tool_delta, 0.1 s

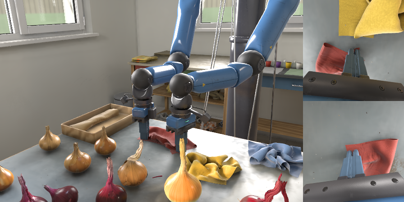R -42 437 918, 0 100 0, 39 0 92, 2. L 86 436 805, 0 100 0, -73 -1 -68, 2. Base. Camera 452, -1 31 95, 100 3 0

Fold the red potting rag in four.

R500500503500500499501 L500501503500500501501 B500500500
